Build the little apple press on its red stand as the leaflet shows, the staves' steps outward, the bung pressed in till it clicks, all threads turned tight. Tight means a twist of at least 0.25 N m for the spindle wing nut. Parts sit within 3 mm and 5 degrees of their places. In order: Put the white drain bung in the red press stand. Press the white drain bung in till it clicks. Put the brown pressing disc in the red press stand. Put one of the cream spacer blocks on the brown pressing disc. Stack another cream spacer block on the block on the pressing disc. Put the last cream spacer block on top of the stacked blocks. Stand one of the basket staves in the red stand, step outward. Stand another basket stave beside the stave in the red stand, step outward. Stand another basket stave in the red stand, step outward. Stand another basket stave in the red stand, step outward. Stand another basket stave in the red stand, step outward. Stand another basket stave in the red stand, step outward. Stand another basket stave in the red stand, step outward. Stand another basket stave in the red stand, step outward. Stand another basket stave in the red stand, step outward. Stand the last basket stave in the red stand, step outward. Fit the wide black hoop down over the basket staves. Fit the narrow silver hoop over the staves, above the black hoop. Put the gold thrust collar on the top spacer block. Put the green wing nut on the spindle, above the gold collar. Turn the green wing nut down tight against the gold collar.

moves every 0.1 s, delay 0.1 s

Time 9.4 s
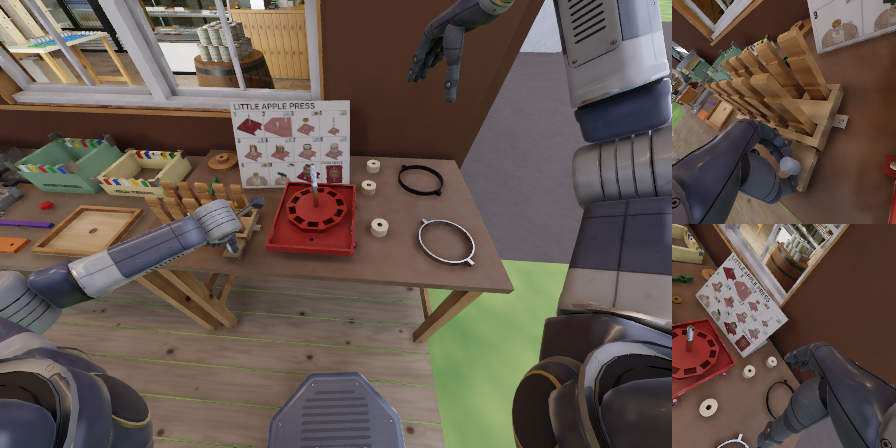C550 R547540374500600500463500593096t515488623i521606624m504606625r487607622l472604602e591543306 L423636345500600500575500433022t515472625i523434625m506436625r490460566l479461560e384580276

Lt500495500i500504500m500505500
Lt500495500i500504500m500502500
Lt500500499i500505500m500500499
Lt500495499i500501500m500503499r500500499
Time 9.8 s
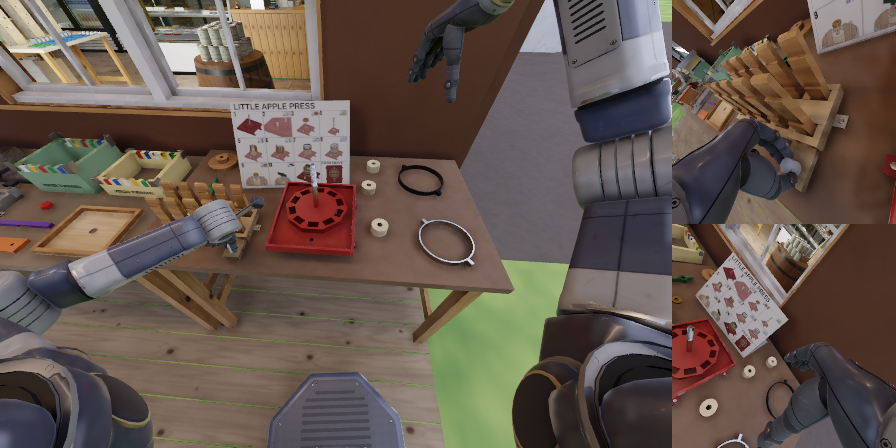C550 R547540374500600500463500593096t515488623i521606624m504606625r487607622l472604602e591543306 L423636345500600500575500433017t515469625i524437626m506438626r490460566l479461560e384580276

Lt501489497i499504499m500506498r500500498l500500498
Lt501486496i499504498m500507498r500500497
Li499505498r500500497l500500497
Li499506498m500507497r500500497
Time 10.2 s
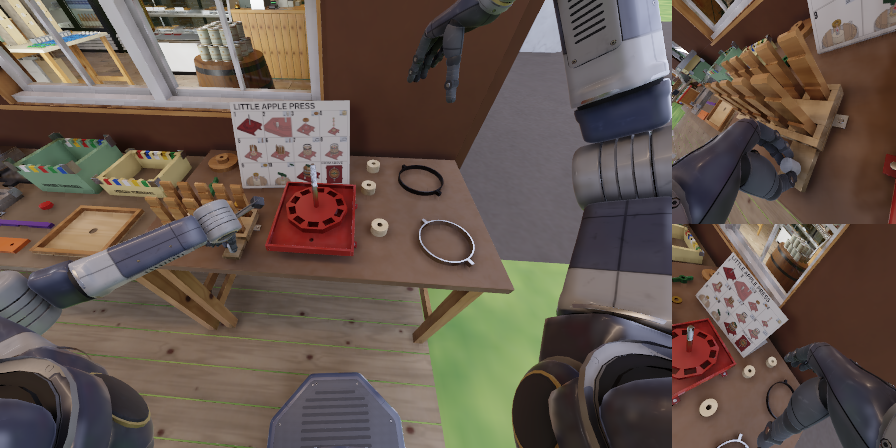C550 R547540374500600500463500593096t515488623i521606624m504606625r487607622l472604602e591543306 L423636345500600500575500433015t515467624i524437625m506439626r490460563l479460557e384580276

L500497499r500500497l501500498
L500492499r500500497l501499498e499494502
L501485499e498491502
L502478499500501500500r500500497l500500498e498489502
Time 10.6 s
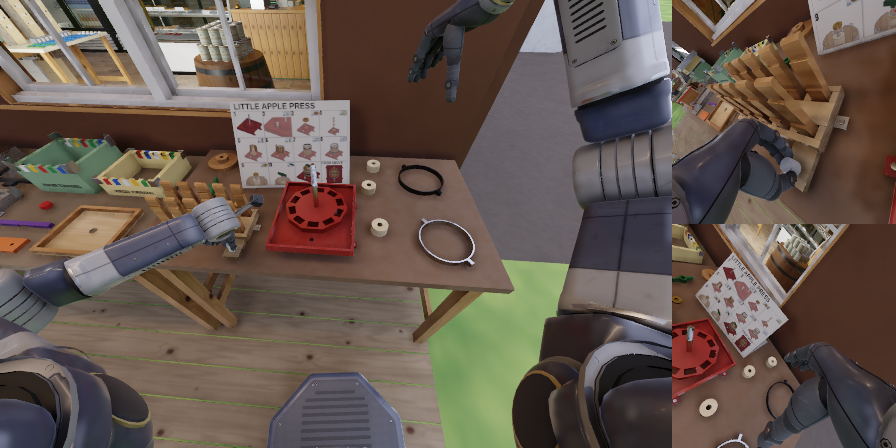C550 R547540374500600500463500593096t515488623i521606624m504606625r487607622l472604602e591543306 L423633345500600500575500433015t515468624i524437625m506439625r491460560l479460555e383577276

L503473499500504500500e498488501
L506472499500508500500r500499498l500500498e497486500
L511475499500514500500e496485498
L515479500500519500500
